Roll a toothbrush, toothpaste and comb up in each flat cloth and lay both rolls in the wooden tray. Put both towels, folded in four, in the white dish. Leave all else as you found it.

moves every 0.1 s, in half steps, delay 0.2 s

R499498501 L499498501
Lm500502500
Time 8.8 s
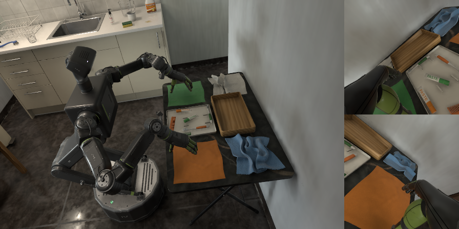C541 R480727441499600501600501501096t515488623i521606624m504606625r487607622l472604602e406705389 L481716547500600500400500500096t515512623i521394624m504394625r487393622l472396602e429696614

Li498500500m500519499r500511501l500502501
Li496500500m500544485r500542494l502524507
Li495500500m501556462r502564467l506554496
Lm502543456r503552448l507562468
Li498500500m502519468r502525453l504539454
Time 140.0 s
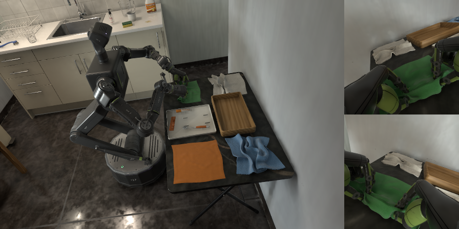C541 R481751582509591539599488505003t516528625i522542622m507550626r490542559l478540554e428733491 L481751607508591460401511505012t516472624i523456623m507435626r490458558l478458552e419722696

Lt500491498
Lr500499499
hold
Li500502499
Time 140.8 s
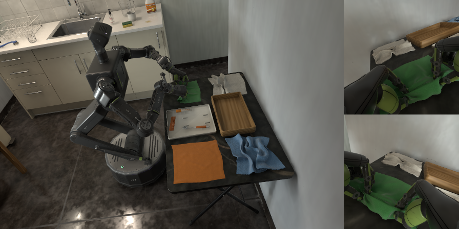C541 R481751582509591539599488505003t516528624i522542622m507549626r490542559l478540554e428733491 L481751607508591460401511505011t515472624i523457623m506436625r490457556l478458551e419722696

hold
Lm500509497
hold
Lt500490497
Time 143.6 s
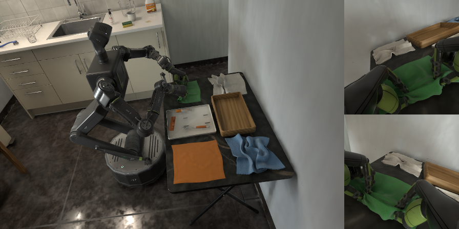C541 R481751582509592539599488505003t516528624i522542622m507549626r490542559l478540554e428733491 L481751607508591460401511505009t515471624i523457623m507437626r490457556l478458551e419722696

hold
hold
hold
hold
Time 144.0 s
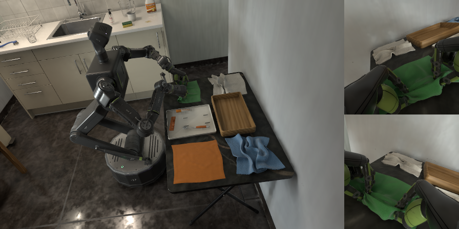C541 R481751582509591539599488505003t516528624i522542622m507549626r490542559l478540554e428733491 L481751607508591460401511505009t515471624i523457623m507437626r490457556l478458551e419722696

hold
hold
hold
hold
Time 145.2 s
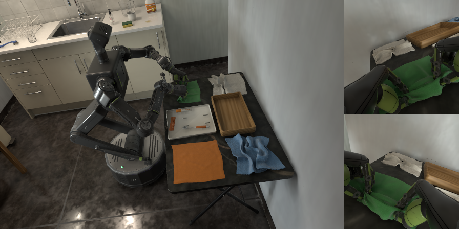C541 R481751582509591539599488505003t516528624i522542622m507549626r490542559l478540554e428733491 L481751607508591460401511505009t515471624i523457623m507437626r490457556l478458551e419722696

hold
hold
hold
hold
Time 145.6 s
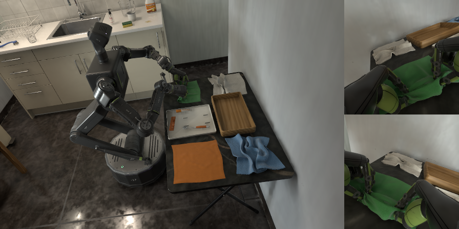C541 R481751582509591539599488505003t516528624i522542622m507549626r490542559l478540554e428733491 L481751607508591460401511505009t515471624i523457623m507437626r490457556l478458551e419722696

hold
hold
hold
hold
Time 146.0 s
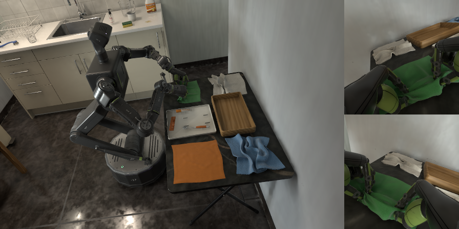C541 R481751582509591539599488505003t516528624i522542622m507549626r490542559l478540554e428733491 L481751607508591460401511505009t515471624i523457623m507437626r490457556l478458551e419722696

hold
hold
hold
hold
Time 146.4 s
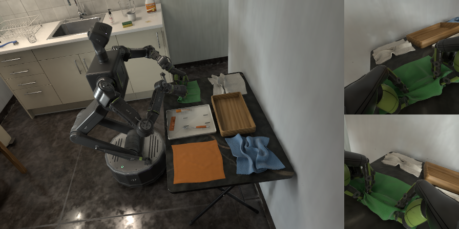C541 R481751582509591539599488505003t516528624i522542622m507549626r490542559l478540554e428733491 L481751607508591460401511505009t515471624i523457623m507437626r490457556l478458551e419722696

hold
hold
hold
hold
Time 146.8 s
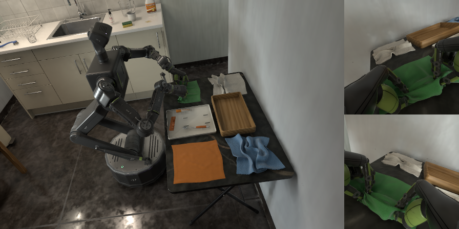C541 R481751582509591539599488505003t516528624i522542622m507549626r490542559l478540554e428733491 L481751607508591460401511505009t515471624i523457623m507437626r490457556l478458551e419722696

hold
hold
hold
hold
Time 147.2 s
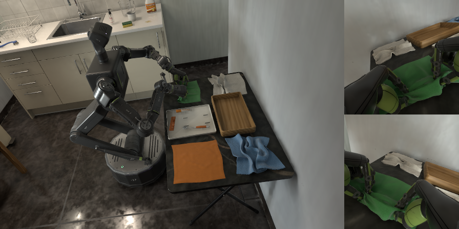C541 R481751582509591539599488505003t516528624i522542623m507549626r490542559l478540554e428733491 L481751607508591460401511505009t515471624i523457623m507437626r490457556l478458551e419722696

hold
hold
hold
hold
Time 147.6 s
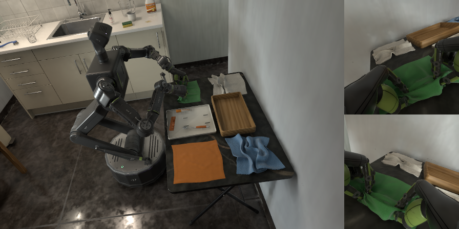C541 R481751582509591539599488505003t516528624i522542623m507549626r490542559l478540554e428733491 L481751607508591460401511505009t515471624i523457623m507437626r490457556l478458551e419722696

hold
hold
hold
hold
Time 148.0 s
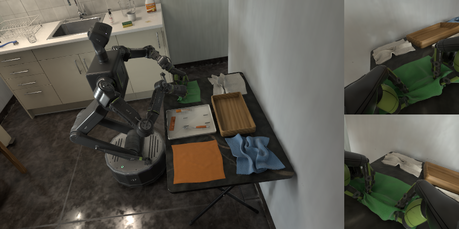C541 R481751582509591539599488505003t516528624i522542623m507549626r490542559l478540554e428733491 L481751607508591460401511505009t515471624i523457623m507437626r490457556l478458551e419722696

hold
hold
hold
hold
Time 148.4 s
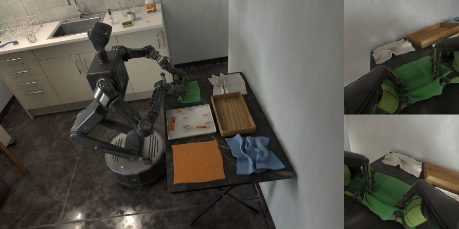C541 R481751582509591539599488505003t516528624i522542623m507549626r490542559l478540554e428733491 L481751607508591460401511505009t515471624i523457623m507437626r490457556l478458551e419722696

hold
hold
hold
hold
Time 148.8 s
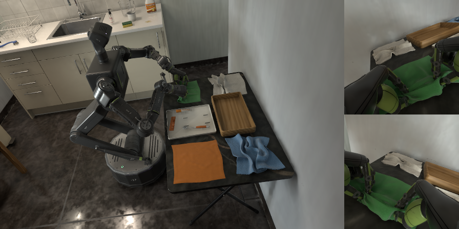C541 R481751582509591539599488505003t516528624i522542623m507549626r490542559l478540554e428733491 L481751607508591460401511505009t515471624i523457623m507437626r490457556l478458551e419722696

hold
hold
hold
Rt499507499i501504502m499497499r500500501 Lt501493499i500498501m499506498r500500501
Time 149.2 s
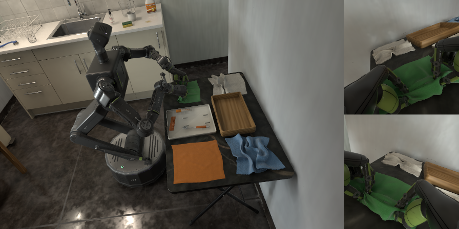C541 R481751582509591539599488505003t516528624i522542623m507549626r490542559l478540554e428733491 L481751607508591460401511505009t515471624i523457623m507437626r490457556l478458551e419722696

Rt499497500i504517505m500511501r500499503l500500502 Lt500504500i503485504m499495499r500500503l501501503
Rt499487500i503533504m501525501r500498504l500500503 Lt500516501i502466504m499487499r500504506l501503505
Rt499482500i502534503m500529499r500498504l500500503 Lt499521501i502464503m499484499r500504506l500502504
Rt499483500i500528498m499523499r500499503 Lt499523500i502465499m500484498r500502506
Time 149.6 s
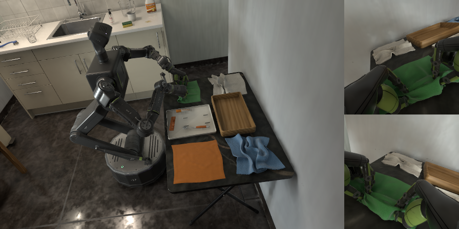C541 R481752582509592539599489505009t516528624i524550625m507554626r490541561l478540555e427733491 L481751607508591460401511505013t516471623i523453625m507432627r490457558l478459553e419722696

Rt498484499i498515497r500500502l500500502 Lt498519500i498478496r500500504l500500502
Rt497486499i499506498 Lt496517499i498491498m500495500r500499503
Rt496488500i499500500r500501501 Lt495513499i499498500
Rt495491500l501499501 Lt495508499i500502501l501500502
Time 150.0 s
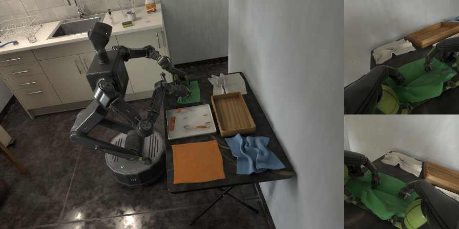C541 R481752582508592539599489505054t518514624i524583625m506582626r490540565l478540558e428733491 L482751607508592460401511504062t519490624i524414625m506414625r490460565l478461557e420722696

Rt497499501r500500501 Lt497501500m500501500
Rt498502500 Lt497498500
Rt498503500 Lt497497500l500500501
Rt498504500 Lt497496500
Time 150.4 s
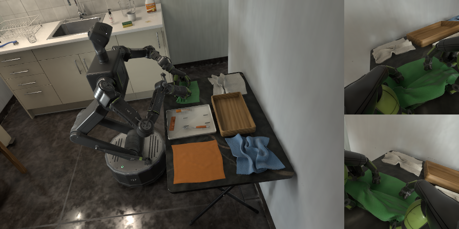C541 R481753582508592539599489505061t515506624i524582625m506582626r490540566l479539559e427733491 L482752607508592461401510504069t516498624i524414625m506414625r490460566l479461559e419723696

Rt498504500 Lt497495501
Rt498505501 Lt497494501
Rt498505501 Lt497494501
Rt498505500 Lt497493500
Rt498505500 Lt497493500
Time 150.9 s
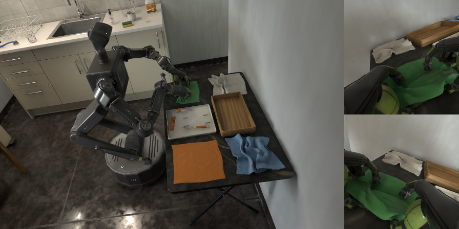C541 R481752582508592539599489505059t515508624i524582625m506582626r490540566l479539559e427733491 L481752607508592461401510504067t515496624i524414625m506414625r490460566l479461559e419723696

Rt498505500 Lt497493500
Rt498504500 Lt497494500
hold
hold
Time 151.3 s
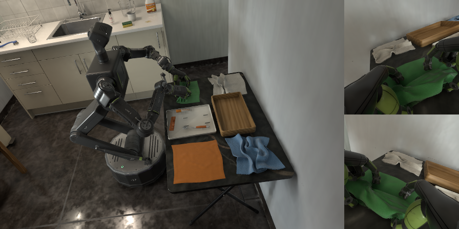C541 R481752582508592539599489505056t515511625i524582625m506582626r490540566l479539559e427733491 L481752607507592461401510504063t515493625i524414625m506414625r490460566l479461559e419723696

hold
Rt499502499
hold
Rt499501499 Lt498496499
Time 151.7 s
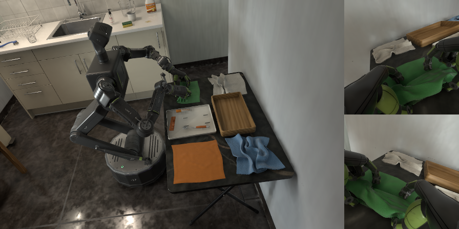C541 R481753582508592539599489505054t515513625i524582625m506582626r490540566l479539559e427733491 L481752607508592461401510504062t515491625i524414625m506414625r490460566l479461559e419723696

Rt499500500
hold
Rt499500500 Lt498498500
Rt499499500 Lt498499500
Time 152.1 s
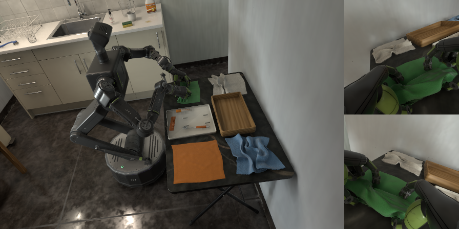C541 R481753582508592539599489505054t515513624i524582625m506582626r490540566l479539559e427733491 L481752607508592461401510504060t515489624i524414625m506414625r490460566l479461559e419723696

Lt498500500
hold
Rt499498501
Lt498501501
R499494499 L500496500
R499486499t499498500 L499486501t499502501
R499476499 L497476500t499502500
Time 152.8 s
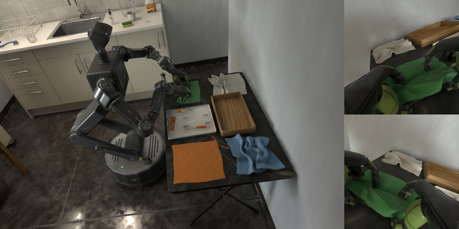C541 R481752582508592539599489505055t515513625i524582625m506582626r490540566l479539559e428733491 L481752607508592461401510504060t514490624i524414625m506414625r490460566l479461559e420722696

R496472499t501500500 L497472500t501501500
R496474499 L496474502
R497476497 L496476504t502500500
R496478496497498492500 L496478504503502491500
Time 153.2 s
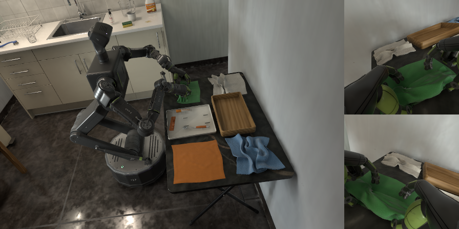C541 R481748582508592539599489505056t514511625i524582625m506582626r490540566l479539559e429732491 L481747607508592461401510504062t514492625i524414625m506414625r490460566l479461559e420721696

R494480492491494480500 L494480503509506479500
R490482488485492472500 L490482505515508470500
R490484482483490468500 L489484509517508467500
R491486478485490466500 L489486512517508467500
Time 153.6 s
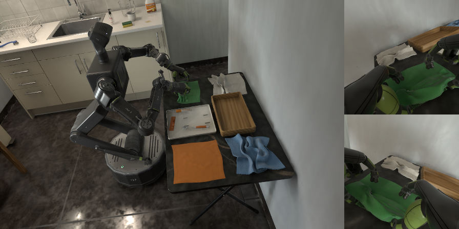C541 R480744580516592535598480509056t515511625i524582625m506582626r490540566l479539559e429730490 L481743609517592465402521508062t515491625i524414625m506414625r490460566l479461559e419720698

R489488473485492466500 L488486513516510468500e478494520
R488488469483492468500 L486488517516510468500
R488490466483490468500e469486457 L486490520516508468500
R491492472488492475500 L489494514512506476500
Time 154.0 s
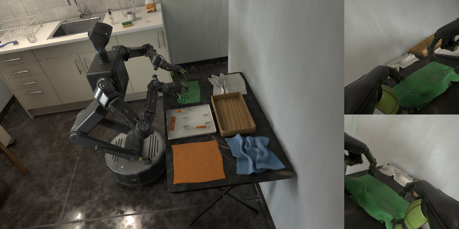C541 R479741575537589525589458519056t515511625i524582625m506582626r490540566l479539559e424730483 L479740612537589475411542518062t515491625i524414625m506415625r490460566l479461559e414719702

L495496506505504489500
hold
R500498500500500500500
R500498500
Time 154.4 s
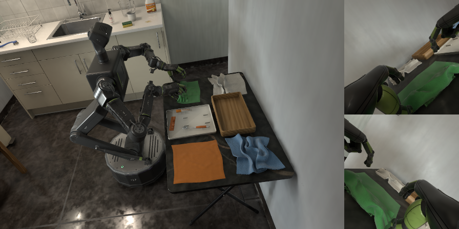C541 R478740570549585521581447526056t515511625i524582625m506582626r490540566l479539559e420728478 L478739615549585479419553525062t515492625i524414625m506415625r490460566l479461559e410719704

hold
R499500504 L498498496t500497500i500503500m500503500
R497506527503500506500 L497506480497500506500i500502500m500502500
R497514550506498511500 L496512466493502510500i500503500m500503500
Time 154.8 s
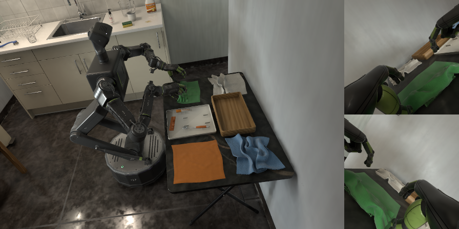C541 R478740570549585521581447526056t515511625i524582625m506582626r490540566l479539559e420728479 L478739615549585479419553525061t515491625i524415625m506415625r490460566l479461559e410719704

R500518555507498513500 L496516463492502512500t500498500i500502500m500502500
R500516550509498511500 L498518468493502513500t500501500i500500499m500501500
R498516534507498513500 L498516476493502513500t500496500i500502500m500502500
R499516521507498513500 L500514486493502510500t500500499i500499500m501500500
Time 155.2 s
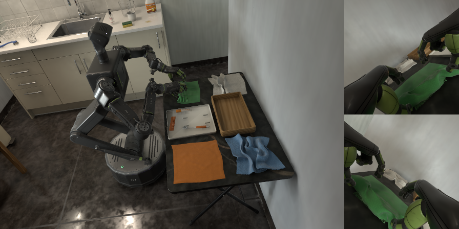C541 R478744581541587526585453524056t515511625i524582625m506582626r490540566l479539559e425733488 L477743607541587474415547523056t515489625i524418625m506418625r490460566l479461559e415723699

R500518508506500508500 L498518493495502509500i500500501m500499500
R500522503502500504500 L500520497497500506500t500502500m500499500
R501518499499500504500e500498497 L501518499500500506500
R504512498500500506500 L503514500
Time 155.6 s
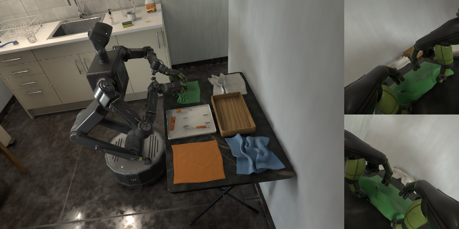C541 R478748585535589529588458523056t515511625i524582625m506582626r490540566l479539559e425735490 L478747605535589471412542522056t515488624i524417626m506418625r490460566l479461559e415725698

R506506500 L504506501
R506500500 L506502500
R507500498 L508500500
R511500500t500500499 L511500500t499500500
